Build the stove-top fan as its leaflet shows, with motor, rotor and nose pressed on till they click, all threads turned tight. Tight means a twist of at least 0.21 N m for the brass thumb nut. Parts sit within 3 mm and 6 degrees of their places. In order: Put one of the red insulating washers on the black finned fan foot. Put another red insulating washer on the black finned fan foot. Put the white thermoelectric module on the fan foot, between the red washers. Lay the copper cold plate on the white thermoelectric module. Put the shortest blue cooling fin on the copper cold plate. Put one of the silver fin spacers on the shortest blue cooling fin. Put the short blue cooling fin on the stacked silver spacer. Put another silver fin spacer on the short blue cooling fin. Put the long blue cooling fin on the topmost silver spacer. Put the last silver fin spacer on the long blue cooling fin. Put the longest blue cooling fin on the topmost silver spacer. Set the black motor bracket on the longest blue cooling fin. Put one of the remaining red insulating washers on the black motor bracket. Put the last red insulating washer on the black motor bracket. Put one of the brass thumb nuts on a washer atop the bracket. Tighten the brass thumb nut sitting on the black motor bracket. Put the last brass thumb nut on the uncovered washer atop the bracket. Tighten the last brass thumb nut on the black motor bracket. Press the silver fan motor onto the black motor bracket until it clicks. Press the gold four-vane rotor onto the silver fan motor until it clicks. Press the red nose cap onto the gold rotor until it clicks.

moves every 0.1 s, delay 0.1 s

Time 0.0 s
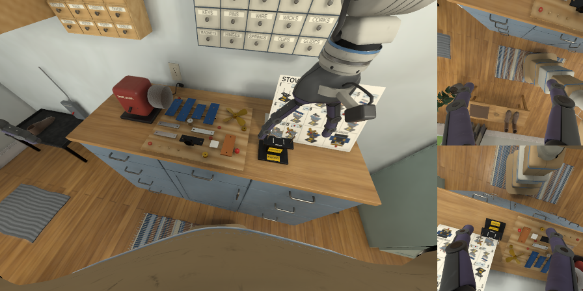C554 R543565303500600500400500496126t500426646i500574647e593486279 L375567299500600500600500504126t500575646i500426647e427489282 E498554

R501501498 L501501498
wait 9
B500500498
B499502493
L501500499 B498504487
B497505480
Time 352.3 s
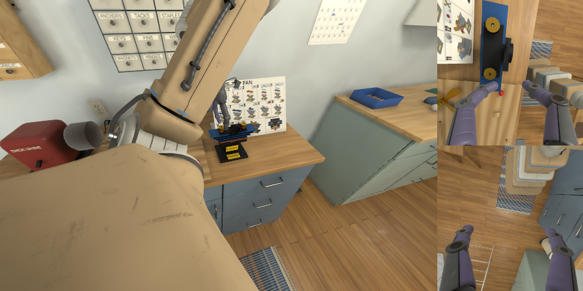C542 R582569217500600500457500590126t500426646i500574647e587498164 L503579365517598492540485410042t500530646i500471646e510492325 E565542

L495499491i500500501
hold
hold
hold
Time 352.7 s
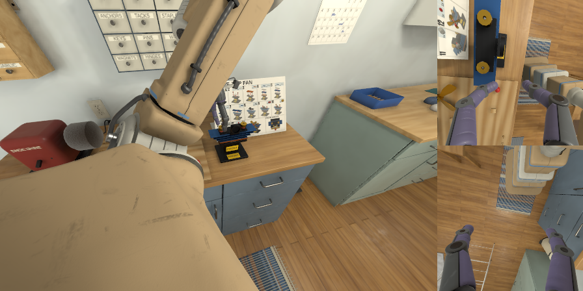C542 R582569217500600500457500590126t500426646i500574647e587498163 L501578362516598490540485410043t500530646i500470647e511491322 E565542

hold
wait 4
B500500502
B500501508
B501501517
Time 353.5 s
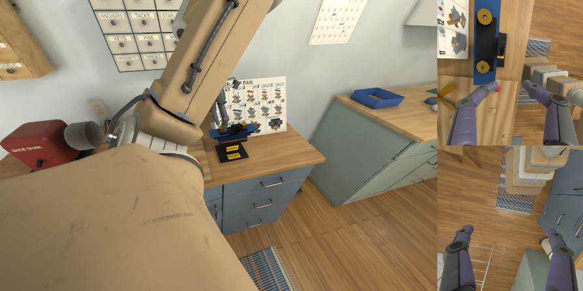C542 R582569217500600500457500590126t500426646i500574647e587498163 L501578362516598490540484410042t500530646i500471647e511491322 E565542

L498501499 B502501527
B502502537
B502503545
B503503552
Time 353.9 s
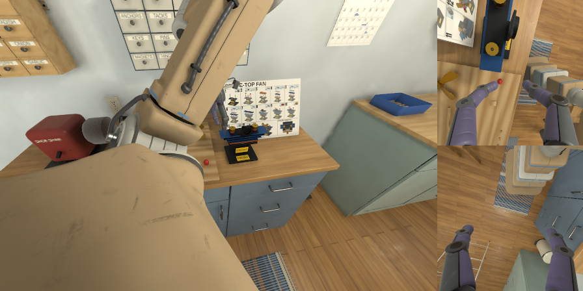C542 R582569217500600500457500590126t500426646i500574647e587498164 L501578362516598490540484410042t500530646i500471647e511491322 E565542

B503504559
B504504566
B504504571
B504505575
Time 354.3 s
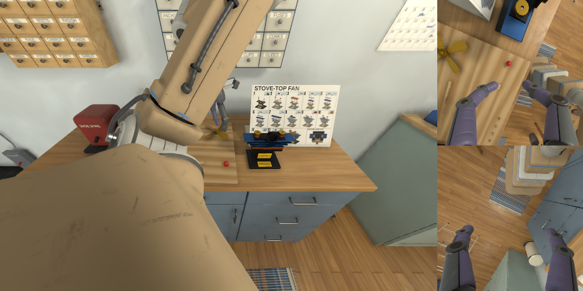C542 R582569217500600500457500590126t500426646i500574647e585498161 L501578362516598490540484410042t500530646i500471647e514491321 E565542

B504505577
B504505579
B504505582
B504505580
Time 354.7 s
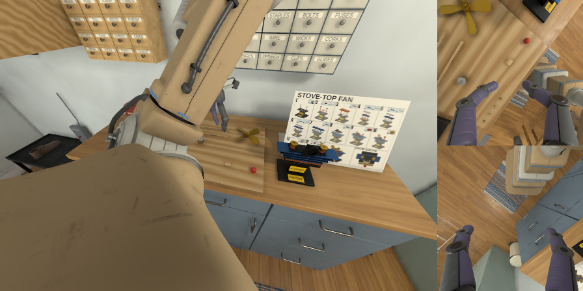C542 R582569217500600500457500590126t500426646i500574647e585498160 L501578362516598490540484410042t500530646i500471647e514491321 E565542

B504505579
B504505578
B504505575
B504505568
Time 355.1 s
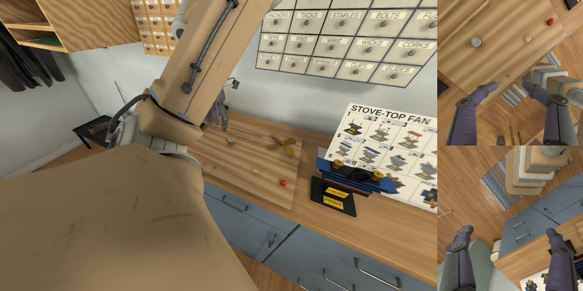C542 R582569217500600500457500590126t500426646i500574647e587498164 L501578362516598490540484410042t500530646i500471647e511491322 E565542

B504504565
B503503557
B502503551
B502503542
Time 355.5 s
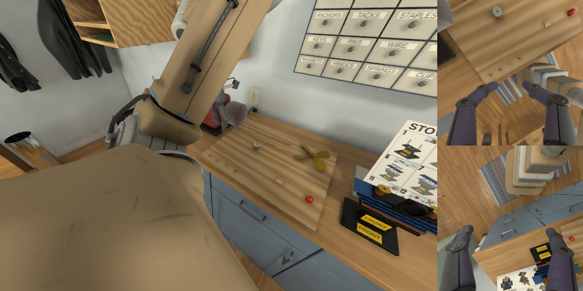C542 R582569217500600500457500590126t500426646i500574647e587498163 L501578362516598490540484410042t500530646i500471647e511491322 E565542

B502502534
B502501525
B501501516
hold
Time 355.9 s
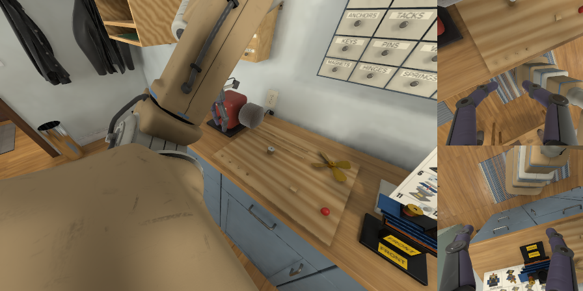C542 R582569217500600500457500590126t500426646i500574647e587498163 L501578362516598490540484410042t500530646i500471647e512491322 E565542

hold
hold
hold
hold
L504499496501505497500e494494496
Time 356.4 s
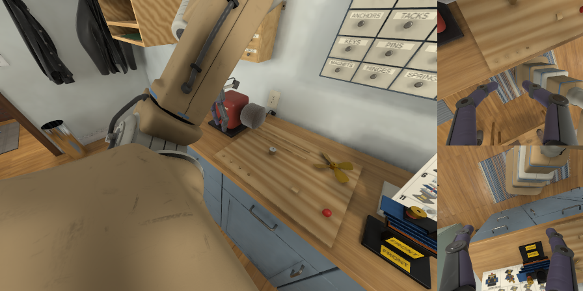C542 R582569217500600500457500590126t500426646i500574647e587498164 L501578362516598490540484410042t500530646i500471647e511491322 E565542

L512499492501511493500e490490493
L527505483503515489500e497493490
L543513476505518484500e506498490
L553522480506518482500e504502499
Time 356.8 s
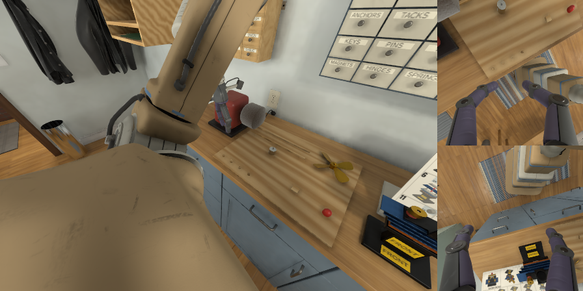C542 R582568217500600500457500590126t500426646i500574647e587498163 L508579359524597489526483405042t500530646i500471647e510488320 E565542

L555530489506517481500e503510514
L551535504505515481500e504522532
L546539519504512482500
L541541531503509483500
